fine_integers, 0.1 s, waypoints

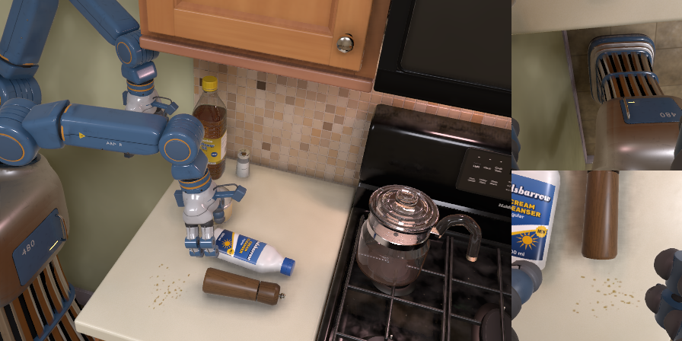R 681 -61 167, 25 3 -97, 12 -99 0, 75, tips 0 -50 116, 15 48 117, -15 48 117. L 419 158 195, 0 0 -100, 0 -100 0, 115, tips 0 72 116, 15 -71 117, -15 -71 117. Camera 978 -793 931, -22 76 -61, 94 32 6
68120,-6122,16707,-30938,-1854,-4031,7501,0,-4965,11604,1529,4796,11742,-1530,4796,11742,41876,15806,19490,-31413,-5,16,11460,0,7198,11557,1517,-7067,11728,-1523,-7067,11728

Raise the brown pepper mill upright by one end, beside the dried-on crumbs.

68205,-6102,13961,-30977,-2036,-4088,7446,0,-4930,11627,1529,4862,11749,-1531,4862,11749,41877,15847,16775,-31416,0,5,11460,0,7198,11557,1517,-7067,11728,-1523,-7067,11728
